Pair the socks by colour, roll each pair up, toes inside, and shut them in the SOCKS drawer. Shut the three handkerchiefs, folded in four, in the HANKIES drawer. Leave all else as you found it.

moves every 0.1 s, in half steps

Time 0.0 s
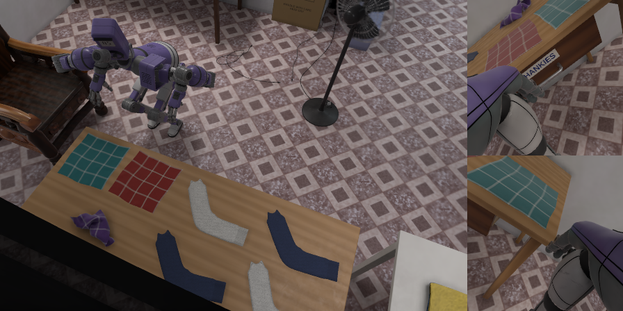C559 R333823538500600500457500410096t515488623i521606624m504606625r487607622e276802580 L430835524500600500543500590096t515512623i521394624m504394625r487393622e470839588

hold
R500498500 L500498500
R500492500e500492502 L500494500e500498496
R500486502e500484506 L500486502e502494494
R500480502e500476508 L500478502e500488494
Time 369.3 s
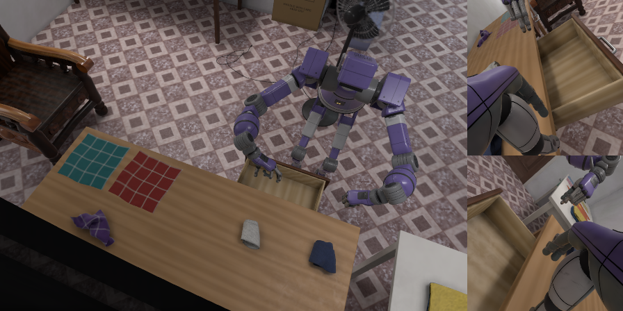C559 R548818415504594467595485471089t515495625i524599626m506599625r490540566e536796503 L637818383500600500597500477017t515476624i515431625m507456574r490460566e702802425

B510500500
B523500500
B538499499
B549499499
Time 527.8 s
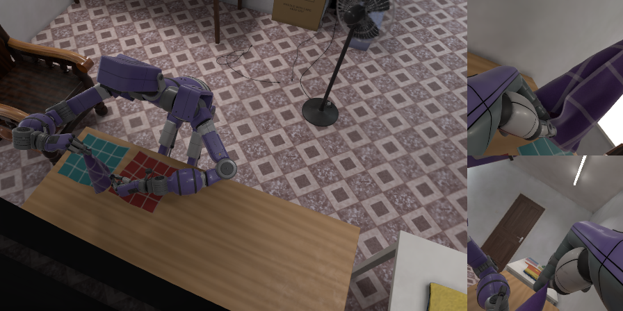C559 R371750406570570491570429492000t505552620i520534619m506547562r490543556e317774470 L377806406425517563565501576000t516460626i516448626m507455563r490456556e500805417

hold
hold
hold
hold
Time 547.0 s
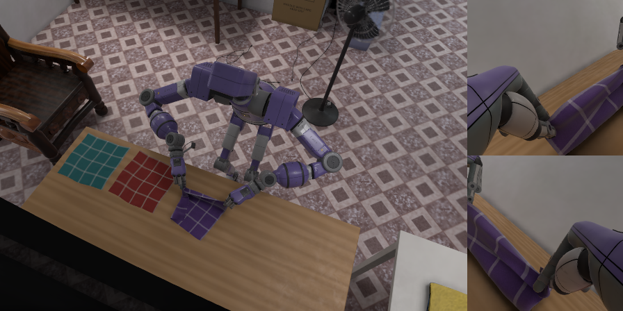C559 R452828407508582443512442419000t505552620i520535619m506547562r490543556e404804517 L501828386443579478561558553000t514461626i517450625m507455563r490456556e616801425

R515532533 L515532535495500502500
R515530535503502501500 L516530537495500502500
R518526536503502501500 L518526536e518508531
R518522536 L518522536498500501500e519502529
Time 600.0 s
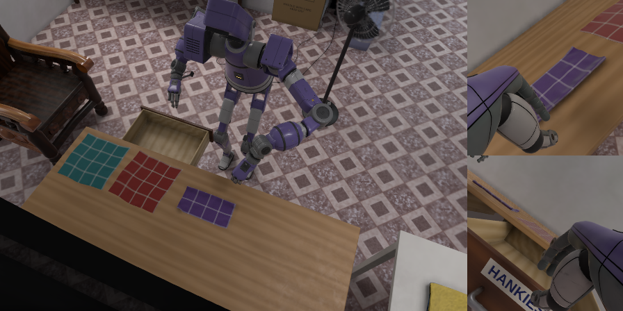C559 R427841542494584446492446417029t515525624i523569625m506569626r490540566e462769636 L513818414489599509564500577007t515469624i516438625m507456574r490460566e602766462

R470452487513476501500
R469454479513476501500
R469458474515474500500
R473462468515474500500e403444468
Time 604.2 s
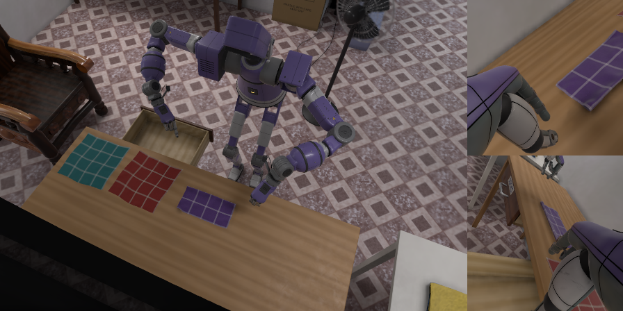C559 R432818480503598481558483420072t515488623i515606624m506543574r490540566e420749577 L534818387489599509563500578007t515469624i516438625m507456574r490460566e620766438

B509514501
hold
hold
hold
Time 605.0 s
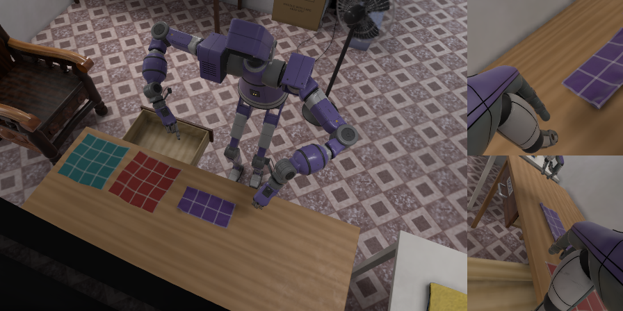C559 R433818478503598481558483420072t515488623i515606624m506543574r490540566e422749573 L536818385489599509563500578007t515469624i516438625m507456574r490460566e623766434

hold
L500498500
R500498500
Re504512505 L500498500e501508497
R500498500e506522508 L500498500e503516497
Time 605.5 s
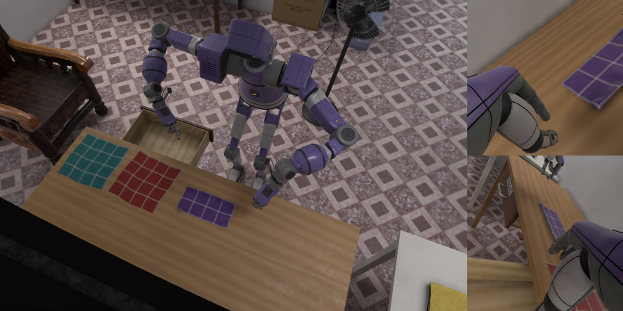C559 R433818478504598481558483420072t515488623i515606624m506543574r490540566e423750574 L536817385489599509563500578007t515469624i516438625m507456574r490460566e623766434

Re508526508 Le504520494
Re508528508 Le504520494
Re508532508 Le502524495
Re508532508 Le502522495
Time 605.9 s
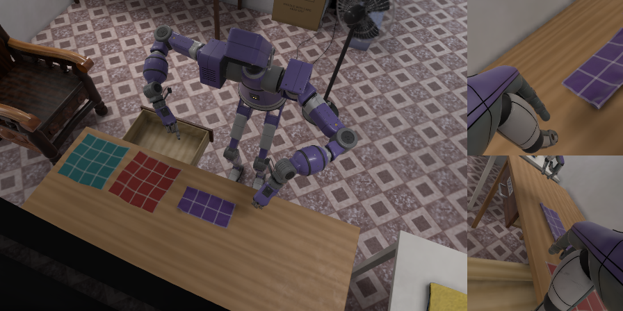C559 R433818478503598481558483420072t515488623i515606624m506543574r490540566e424756575 L536817385489599509563500578007t515469624i516438625m507456574r490460566e624771433

Re507534506 Le501524493
Re507536506 Le501528493
Re507536506 Le501528493
Re506538504 Le500528494
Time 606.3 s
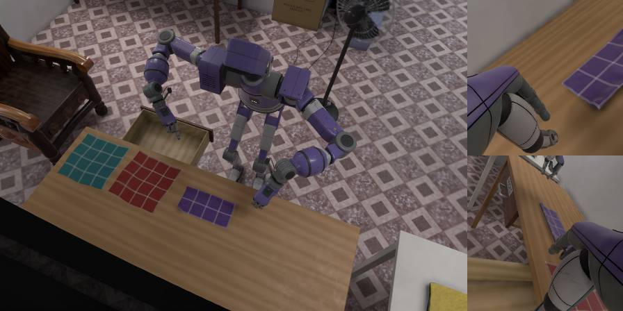C559 R433818478503598481558483420072t515488623i515606624m506543574r490540566e426764577 L536817385489599508563500578007t515469624i516438625m507456574r490460566e624777432

Re503534503 L500500500e500526494
Re503532503 Le499526492
R500502500e503532501 L500502500e499524492
Re503526501 Le498518494
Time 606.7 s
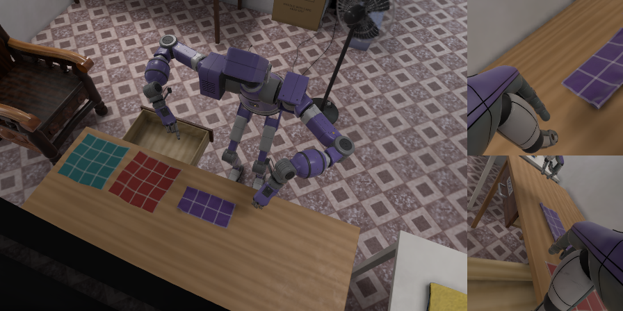C559 R433818478503598481558483420072t515488623i515606624m506543574r490540566e427771577 L536818385489599509563500578007t515469624i516438625m507456574r490460566e624783430

R500502500e500518500 Le498514496
Re501512502
L500504500
hold
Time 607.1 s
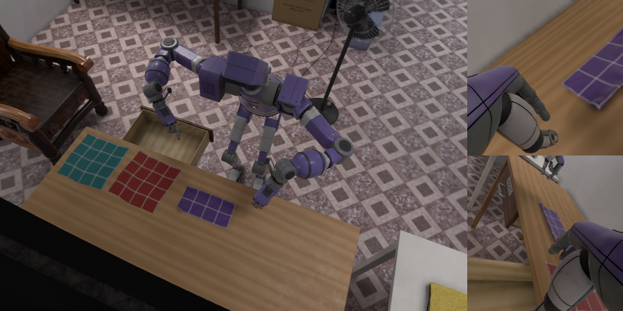C559 R433818478503598481558483420072t515488623i515606624m506543574r490540566e427774577 L536817385489599508563500578007t515469624i516438625m507456574r490460566e624784430

hold
hold
R501502497t500503501 L497500499t500501500i500499500
R507502486500498500500t500511502i499494502 L492500497499504498500t500507500i499493500
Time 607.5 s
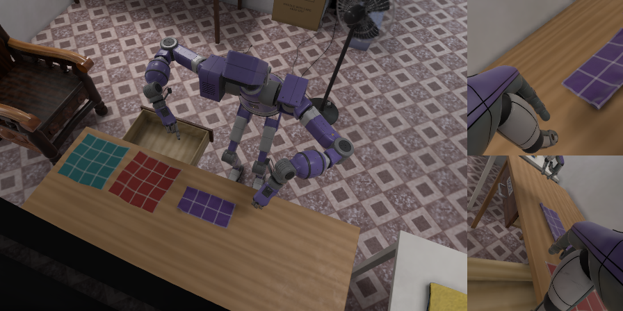C559 R433818478503598481558483420070t515489623i515605624m506543574r490540566e427774577 L535817385489599508563500578008t515469624i516437625m507456574r490460566e624784430

R517500473501496502500t500516501i499489501e481512475 L484500494497508499500t500512500i499488500e495502493
R525500457500494504500t500513500i500489501e471518460 L474502489495514498500t500512500i500488500e476512484
R532500446498492505500t500510500i500489500e463508446 L464502487494518496500t500508500i500492500e465512478
R539502436500490504500t500510500i500488500 L459502485493522494500
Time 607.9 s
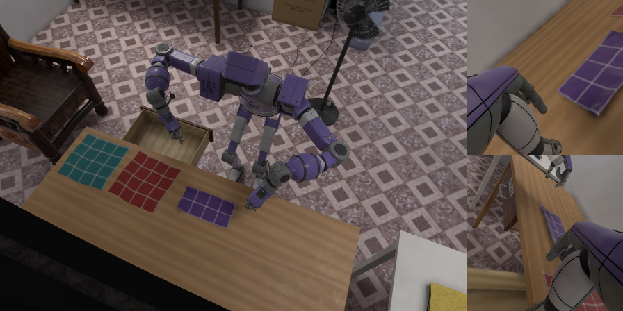C559 R439818468502598481562484423046t515506625i515590625m506543574r490540566e421776569 L529818382493600506571501570027t515482624i515424625m507456574r490460566e619786426

R543504430500488504500i500488500 L455502486491524495500
R543504430498488505500t500505500i500489500 L455504486491524495500
R540502434498488505500t500503500i500495500 L455506486491524495500
R540504436498488505500t500503500i500496500 L454506489490524498500
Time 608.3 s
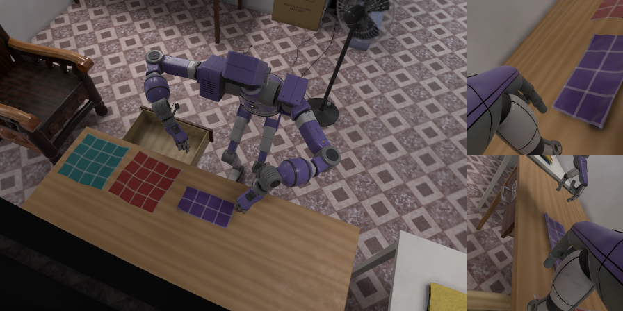C559 R448819453499598481570487430032t515513625i515578625m506543574r490540566e412773550 L519819379497600501584502555028t515483624i515423625m507456574r490460566e609787421

R540506436498488505500 L455506491492524497500
R539504436498488505500t500499500i500499500 L458506492491524495500
R536506440498490505500t501505499i501493499m500500499r500500499e492490419 L458506492491524495500
R535506444498490505500t500502500i500499500m501500500r500500501e498496423 L456506494491522495500
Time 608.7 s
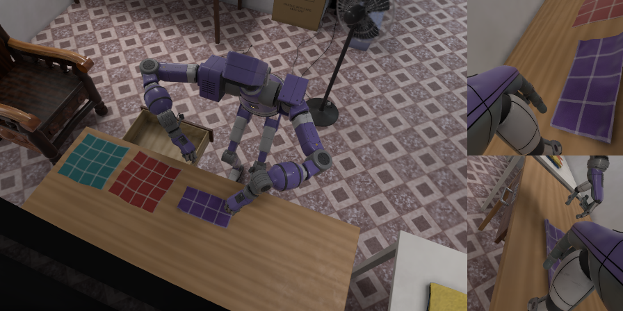C559 R457821439497598480576489436027t515517624i515574625m506543574r490540566e408769531 L510820377500600495592502539028t515483624i515423625m507456574r490460566e599788417

R537506443498488505500t500504500i500497500r500501500e501488419 L457508496491524495500
R535506444498488505500t499500500i500503500m500500501r500500501e506478420 L457508496490524498500
R532508448498488505500 L458508498490524498500
R532508448498488505500t500499500 L457508501492524497500
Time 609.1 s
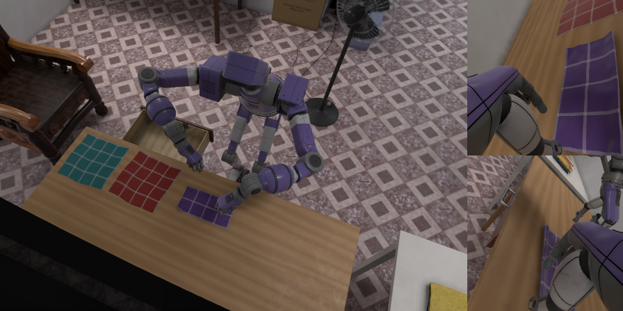C559 R465822427495598479582492444027t515518624i515576625m506543574r490540567e410766514 L500822376502599488598501520028t515483624i515423625m507456574r490460566e590789415

R532508448498490505500 L459510500492526497500
R531508448498490505500 L460510502491526499500
R531510448498490505500 L456510503492528501500
R531512448498490505500e524508438 L456514503492528501500
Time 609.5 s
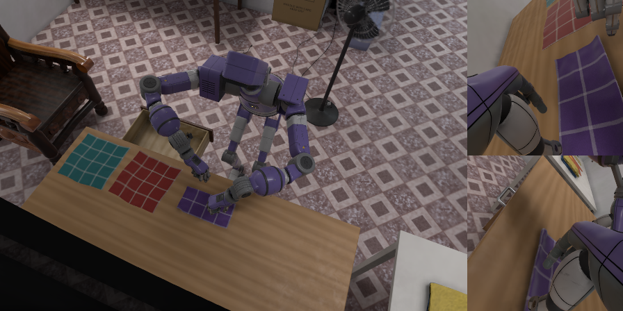C559 R471824415493597478587495451028t515517624i515576625m506543574r490540567e414764499 L491824376499598482600501500028t515483624i515423625m507456574r490460566e581790414

R530514451498490505500 L455514506492528501500
R528514454498488505500 L457516507494528500500
R525516457498490505500 L459518506494528500500
R525522461498490505500 L462524507492528501500
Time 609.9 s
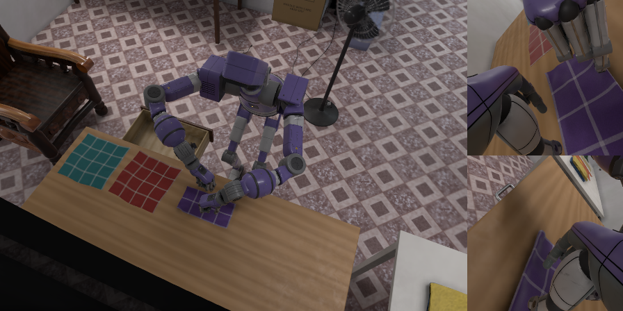C559 R478828405491597476591498458028t515517624i515576625m506543574r490540567e420766487 L481828377494597477597500478028t515483624i515423625m507456574r490460566e572791414

R524526469498490505500 L466526507492526501500
R522528480497492503500 L473528509494522502500
R519530488497494503500 L480532508496516502500
R512532493e508520488 L487534505498508501500e488508503
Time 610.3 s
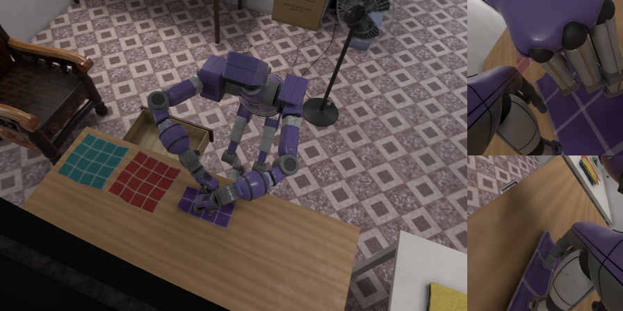C559 R482834400490596474593500463028t515517624i515576625m506543574r490540567e424769480 L475835379490596475593500464028t515483624i515423625m507456574r490460566e565794416

R507530495 L493530503
R506518498 L496518502
hold
R500500500
hold
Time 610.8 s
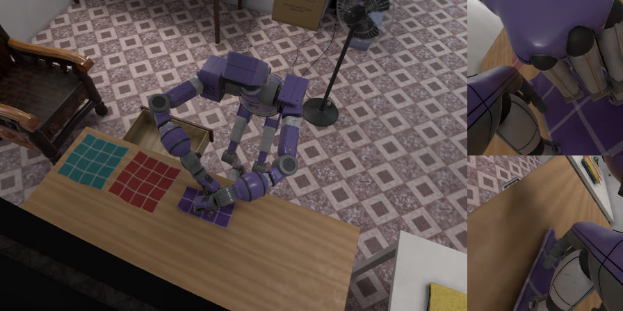C559 R483837400490596474593500463028t515517624i515576625m506543574r490540567e425771478 L475838379490596474593500463028t515483624i515423625m507456574r490460566e564795416

hold
hold
R495482504
R490464508
R486450514501500497500
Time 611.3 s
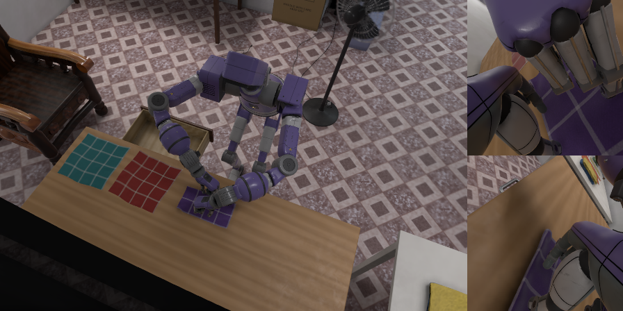C559 R482833401489596474593500463028t515517624i515576625m506543574r490540567e424769480 L475838379490596474593500463028t515483624i515423625m507456574r490460566e564795416

R479446522503502497500
R470452532502506495500e473484544
R459458541502512495500e468490554
R449466549503514492500
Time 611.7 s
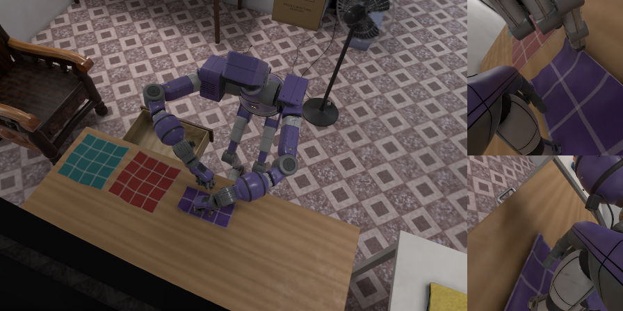C559 R475823408492597476591498459028t515517624i515576625m506543574r490540567e418765489 L475838379490596474593500464028t515483624i515423625m507456574r490460566e564795416

R442472554503514492500
R436476561505514491500
R432480567505514491500e470508590
R428486571504512494500e473514596
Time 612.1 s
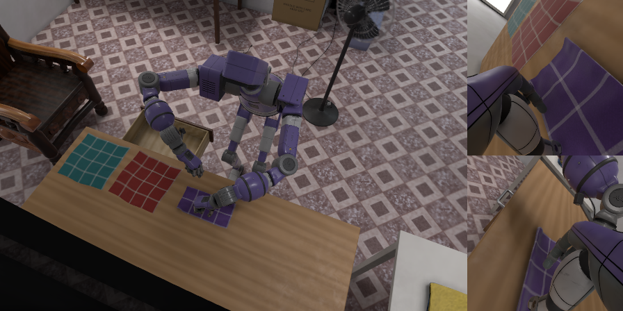C559 R462817421495598479586493449028t515517624i515576625m506543574r490540567e411765508 L475838379490596475593500463028t515483624i515423625m507456574r490460566e564795416

R432492567504510494500
R444494553502508495500
R460498538503506497500
R478500520
